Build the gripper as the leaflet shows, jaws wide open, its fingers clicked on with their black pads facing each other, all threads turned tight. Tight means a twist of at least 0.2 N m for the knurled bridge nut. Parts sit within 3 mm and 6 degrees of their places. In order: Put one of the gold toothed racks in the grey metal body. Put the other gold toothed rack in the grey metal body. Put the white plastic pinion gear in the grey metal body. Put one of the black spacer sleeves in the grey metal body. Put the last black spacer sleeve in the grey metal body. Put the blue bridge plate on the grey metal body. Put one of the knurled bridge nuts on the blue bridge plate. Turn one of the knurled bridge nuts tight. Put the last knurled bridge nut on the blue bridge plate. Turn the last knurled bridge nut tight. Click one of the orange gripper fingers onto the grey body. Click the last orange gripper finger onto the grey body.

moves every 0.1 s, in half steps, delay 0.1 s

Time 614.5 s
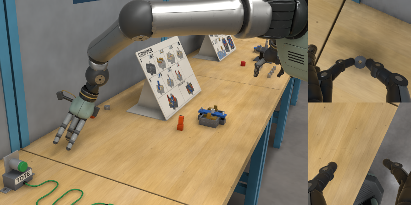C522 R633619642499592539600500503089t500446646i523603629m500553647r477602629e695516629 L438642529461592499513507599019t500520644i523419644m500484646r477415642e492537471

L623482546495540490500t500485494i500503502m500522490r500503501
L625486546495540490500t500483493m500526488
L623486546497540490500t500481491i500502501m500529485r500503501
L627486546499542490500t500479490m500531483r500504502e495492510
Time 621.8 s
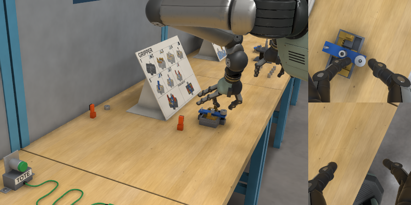C522 R633619643499592539600500503089t500446646i523603629m500553647r477602629e695516629 L575634581501590543599506487031t500525645i523398629m500476647r477398629e506539540

L502500498494428468500t500491500m500509500
L502500500492412461500t500489500m500511500
L502498500492408461500t500496499m500506498r500500501e502506504
L502498500492406461500t500488496i500504504m500517493r500503503
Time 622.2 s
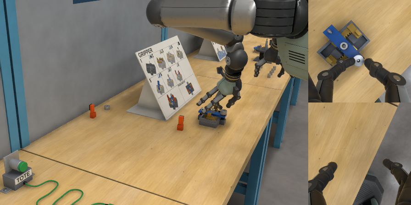C522 R633619643499592539600500503089t500446646i523603629m500553647r477602629e695516630 L575634581501593537587481545012t500516645i523398629m500486647r477398629e507541541

L500498500492404463500t500498500i500499500m500502500r500499500
L500498498490404465500t500497499i500500499m500503499r500500501e506502504
L502498498492406469500t500490496i500501501m500512495r500503502
L502498500492404471500t500500501i500499499m500498502r500500499
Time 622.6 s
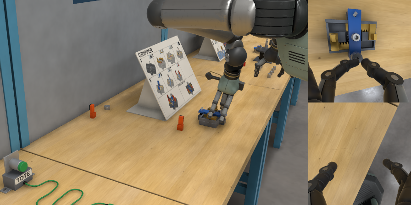C522 R633619643499592539600500503089t500446646i523603629m500553647r477602629e695516629 L575634581501595531531470591000t500511643i523400632m500494644r477399631e508542542

L500500500492402471500t500496499i500499499m500506498r500501500e507486512
L500500500494402474500t500503502i500497497m500494503r500497498
L500498500494402476500i500497497r500499499e505492510
L502498498492404475500m500495502r500498499e509480513
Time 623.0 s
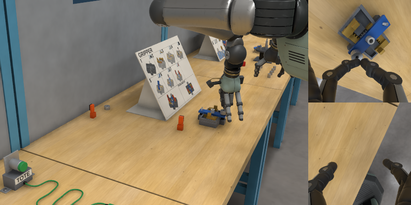C522 R633619643499592539600500503089t500446646i523603629m500553647r477602629e695516629 L576634581500597524456478587002t500511644i523401632m500492646r477398629e510540544

L500498500493404478500
L500498500493400480500i500496496e505494508
L500500498493400482500e509480515
L500498500493400484500i500497498
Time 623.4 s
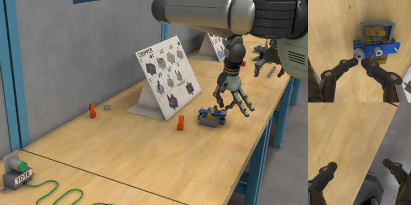C522 R633619643499592539600500503089t500446646i523603629m500553647r477602629e695516629 L576634581500598518407493536005t500512645i523400632m500490646r477397629e512537547

L500498500493400484500e509492509
L500500498493400486500i500497497e509484513
L500498500493402488500
Re498500502 L502496502493400490500i500499499e509488511
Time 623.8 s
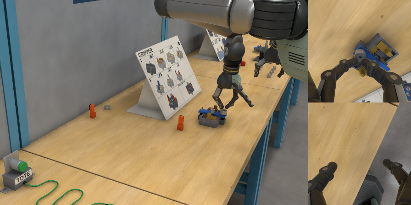C522 R633619643499592539600500503089t500446646i523603629m500553647r477602629e695517629 L575634582499599512404503471005t500512645i523398630m500490646r477397629e513535549

Re498506502 L500500498493400492500e511486513
L500498502494398494500
L500500498494400494500e504506506
Re498504500 L500500498494400496500e509486511
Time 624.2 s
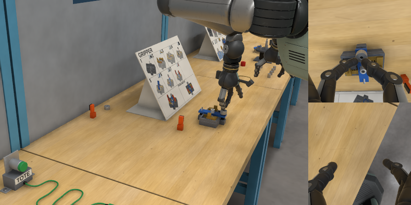C522 R633619643499592539600500502089t500446646i523603629m500553647r477602629e695517630 L576635582499600504458504409005t500512645i523397629m500490646r477397629e515534551

L500498500494406498500
L500498498496442500500
L500498498498480500500
hold
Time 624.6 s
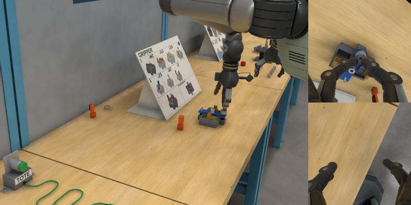C522 R633619643499592539600500503089t500446646i523603629m500553647r477602629e695517630 L576634582499600500502500400005t500512645i523397629m500490646r477397629e517533552

hold
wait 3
L498498496
hold
hold
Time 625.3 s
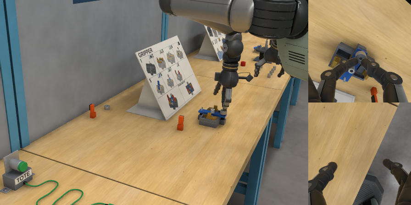C522 R633619643499592539600500503089t500446646i523603629m500553647r477602629e695517630 L576634582499600500502500400005t500512645i523397629m500490646r477397629e517533552

hold
L498514498500494500500
L498526498500500500500
L498520496500542500500e502500504
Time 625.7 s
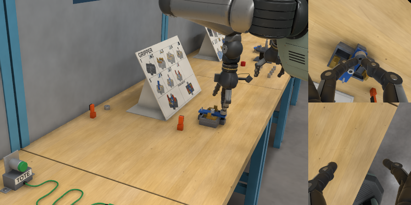C522 R633619642499592539600500503089t500446646i523603629m500553647r477602629e695517630 L575636582499600500503500400004t500512644i523397629m500490646r477397629e517534552

L498516496500588500500e508488506
L498516498498610500500t500499500i500501501m500503499r500501501e508490506
L498516498498616500500t500495498i500505504m500510496r500503503e508488506
L498516496498618500500t500491496i500506505m500516493r500506505e511488509
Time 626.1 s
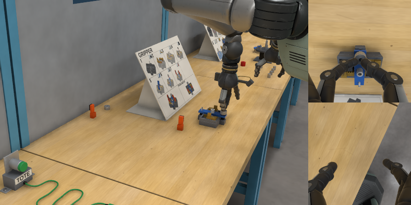C522 R633619642499592539600500503089t500446646i523603629m500553647r477602629e695517630 L576636582500600500443500418004t500512644i523398629m500490645r477397629e518531553

L498514498498618500500t500488495i500506505m500520490r500508506e511488509
L502512500498616500500i500506505m500515492r500507505e509484509
L504512500500618500500t500491497i500506505m500514493r500506505e511484509
L504510498498618500500i500507505r500507504e511484509
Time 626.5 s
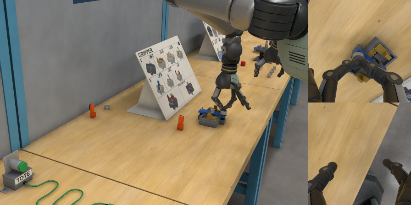C522 R633619642499592539600500503089t500446646i523603629m500553647r477602629e695517630 L575637581499600500400499500000t500508641i523406636m500496643r477406636e520524555

L502510498498618500500t500492498i500507504m500513494r500507504e510484507
L502510496496618498500i500506504r500504503e512482507
L502510496496618500500t500493498i500506504m500512494e513482509
L500512494496618500500i500507504m500511495e510496507
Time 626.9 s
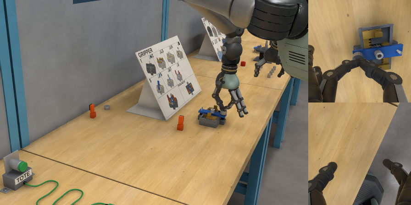C522 R633619643499592539600500503089t500446646i523603629m500553647r477602629e695517630 L575637582499600500427499569000t500508642i523412641m500496644r477414642e522520556

L500512494496618500500t500495499i500503502m500510496e500508502
L499512492496616500500t500496499m500509496
L497512492496616500500i500501500m500508497e496512500
L497512492496616502500t500497500i500500499m500507497e498510502
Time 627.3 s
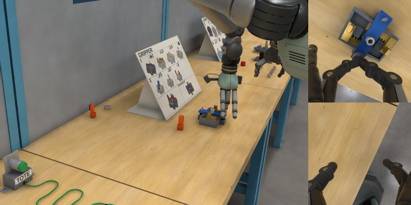C522 R633619643499592539600500502089t500446646i523603629m500553647r477602629e695517630 L576637582500600501506499600000t500508642i523416643m500495644r477411640e523518556

L497512492496618502500e498514502
L495512492496618502500t500497500i500502501m500506498e500512502
L494512494496616502500i500505502e504502504
L492512494496618504500t500498500m500505498e502510504
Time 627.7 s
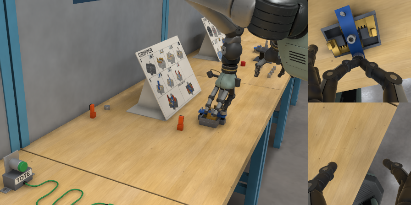C522 R633619643499592539600500503089t500446646i523603629m500553647r477602629e695517630 L576637582501600501586499552000t500508642i523419644m500495644r477411640e523518556

L492512494498618504500e504506504
L492512494498618504500t500498500m500504498e504506504
L492512496496616504500e500512504
L490512497496618504500t500504503i500480488m500495502r500489492e506504506
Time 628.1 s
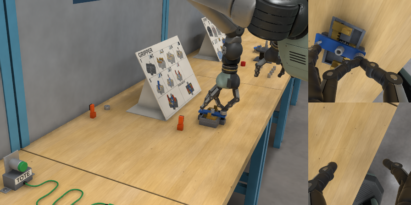C522 R633619643499592539600500503089t500446646i523603629m500553647r477602629e695517630 L576637582500600501598500479000t500509642i523422645m500495644r477411640e523518556

L490512497498610502500e515488509
L490514495500568502500t500504504i500483489e510494507
L492512496t500504504i500490493m500496502
L490502495i500494495r500496497
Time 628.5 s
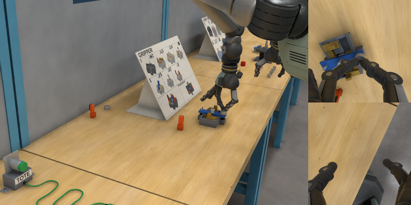C522 R634619642499592539600500503089t500446646i523603629m500553647r477602629e695517630 L576636582501600500566500425001t500510644i523402632m500491646r477403634e524516556

L490494495500494502500t500505503i500496497m500497501r500496496
L494494494500454502500i500499499m500499500r500496496
L500496494502408502500i500497497
L500498494504388500500t500499499i500498498
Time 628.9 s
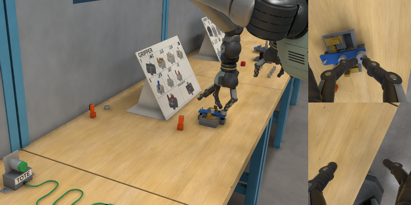C522 R633619643499592539600500503089t500446646i523603629m500553647r477602629e695517630 L575635582500600500588500452008t500515647i523399631m500489647r477399630e523518556

L500498496504384500500i500498498e484522493
L500498496502384500500t500498499
L500500496502384500500t500499499r500499500
L500500498502384500500t500499499
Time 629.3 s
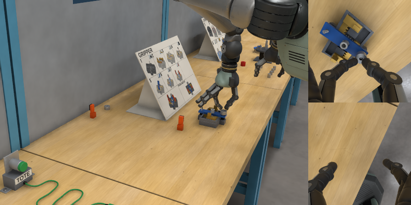C522 R633619643499592539600500503089t500446646i523603629m500553647r477602629e695517630 L575635581499600500594501534006t500513646i523399631m500489647r477398629e520523554

L502500498502382500500e494522498
L502500496502384500500
L502500496504386500500
L502498496504384500500e492518496
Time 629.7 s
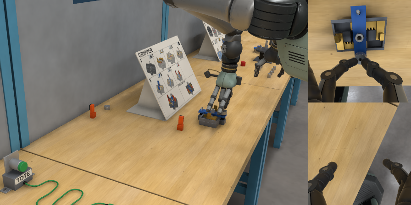C522 R633619643499592539600500503089t500446646i523603629m500553647r477602629e695517630 L575635581499600500544500590005t500512645i523399631m500489647r477397629e519526553

L502500496502384500500e498508500
L502500498502384500500
L502500498502386500500e496518498
L500498498504386500500
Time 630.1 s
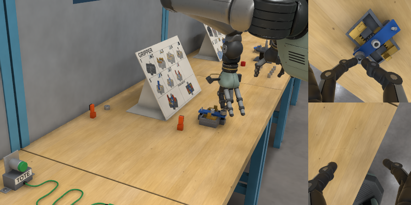C522 R633619643499592539600500503089t500446646i523603629m500553647r477602629e695517630 L575635581499600500460500592005t500512645i523399631m500489647r477397629e518530553

L500498498504384500500
Re498500500 L502500498502384498500e498508498
Re498498500 L500500500502384498500e504492502
L500498498502386500500
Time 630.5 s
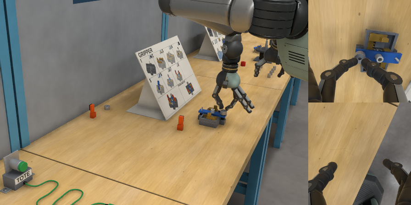C522 R633619643499592539600500503089t500446646i523603629m500553647r477602629e695517629 L576635581500600500402500519005t500512645i523399631m500489647r477397629e517532552

L500498498502384500500e496514498
Re498504502 L500500498502386500500e502494502
L498500500504384500500
L498498500504384500500e496508498
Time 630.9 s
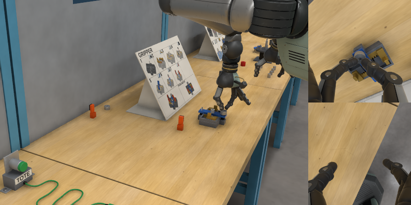C522 R633619643499592539600500503089t500446646i523603629m500553647r477602629e695517630 L575635581499600500416500446005t500512645i523399631m500489647r477397629e517533552

Re498504500 L500498498502384498500e502494500
Re498504500 L500498498502386498500e502490502
L498498498502392500500
L500500496502432500500
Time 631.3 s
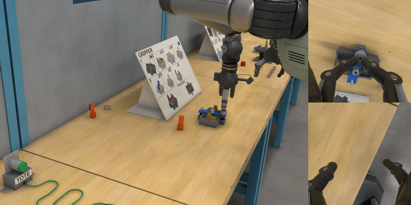C522 R633619643499592539600500502089t500446646i523603629m500553647r477602629e695517630 L575635582500600500494500400005t500512645i523399631m500489647r477397629e516533552

L500500496500474500500
hold
hold
L498510498
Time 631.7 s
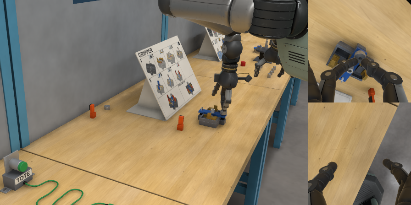C522 R633619643499592539600500503089t500446646i523603629m500553647r477602629e695517630 L575635582500600500506500400005t500512645i523399631m500489647r477397629e516534552

L496520498500508500500
L496516498500548500500e504498504
L498514494498592502500e507488508
L496514494498612502500e509486509
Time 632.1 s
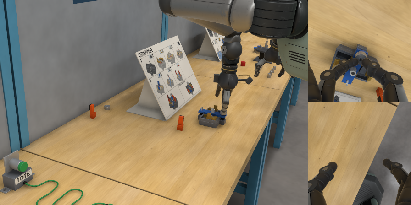C522 R633619642499592539600500503089t500446646i523603629m500553647r477602629e695517630 L575636582500600501482501402005t500513645i523399631m500490645r477397629e516533552

L496514496496616502500t500498500m500499502e509488509
L496514496496616502500e509488509
L494514494496616502500m500499503e509486509
L492514494498618502500e511482509
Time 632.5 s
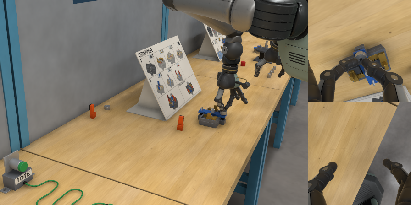C522 R633619642499592539600500503089t500446646i523603629m500553647r477602629e695517629 L576636582500600500414500449005t500513645i523399631m500490645r477397629e518529553

L492514496498618502500t500498500e511484509
L492514496498618502500m500499503e513486509
L492514496496616502500e511484509
L490514495498618502500m500499504e515484509
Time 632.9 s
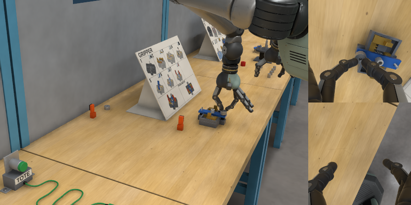C522 R633619642499592539600500503089t500446646i523603629m500553647r477602629e695517630 L576636581501600500409500542005t500512645i523399631m500490646r477397629e521522555

L490514495498618504500t500498499e517482511
L490514495498618504500e511496509
L490516497498618504500m500498503e500510504
L488516497498616502500e504504504
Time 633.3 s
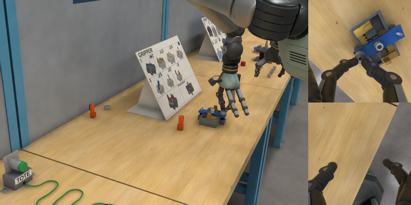C522 R634619642499592539600500503089t500446646i523603629m500553647r477602629e695517630 L576636581500600500474500596004t500512645i523399631m500490647r477397629e522519556

L488516499500616502500e500510502
L490516499500618502500e500512502
L490516501500618502500e504508504
L490516501500618502500e504512504
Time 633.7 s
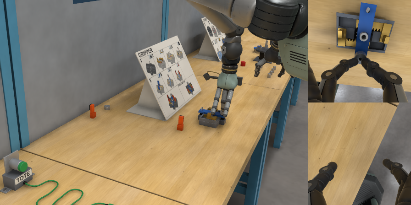C522 R633619642499592539600500503089t500446646i523603629m500553647r477602629e695517630 L576636580500600499557500582004t500513645i523399631m500490646r477397629e523518556

L492516503500616502500m500497503e502508504
L492516503500614502500m500496503e498518502
L494516504500616500500e500514502
L494516504500618500500t500496498e500510502
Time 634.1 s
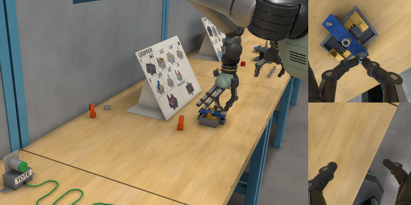C522 R633619642499592539600500503089t500446646i523603629m500553647r477602629e695517630 L575636581500600500599500510004t500513645i523399631m500491646r477397629e523519556

L496516502498616500500m500495503e498514502
L498514502498616500500m500494503
L498514502498610500500m500493504
L498514500500568500500t500495498
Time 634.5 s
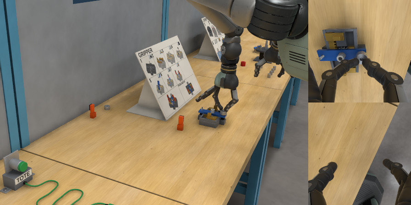C522 R633619642499592539600500503089t500446646i523603629m500553647r477602629e695517630 L575637581500600500580500440004t500514645i523399631m500492646r477397629e523518556

L498512498t500494498m500492504
L498502498500504500500
L498492498500494500500t500493498m500491504
L498492498500452500500m500491504
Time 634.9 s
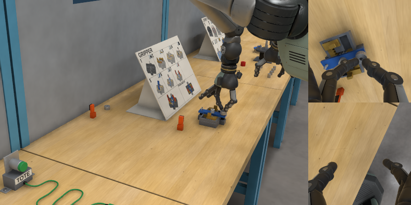C522 R633619643499592539600500503089t500446646i523603629m500553647r477602629e695517630 L575636582500600500568500426006t500511644i523399631m500488648r477397629e524516556

L498494496502408500500t500498500m500497501
L500498494502388500500t500502501m500504498
L500498494502386500500t500503501m500505497e488522495
L500500496502386500500t500503501m500504498
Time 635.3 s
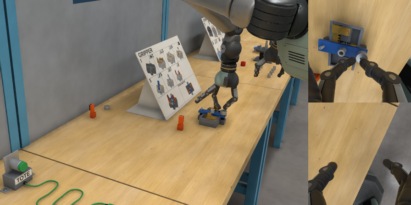C522 R633619643499592539600500503089t500446646i523603629m500553647r477602629e695517630 L575635581500600500599500483006t500510644i523399631m500486649r477397629e521520555

L500500498504386500500m500502499
L500500496502384500500
L502500496502384500500e490522495
L502500496502386500500
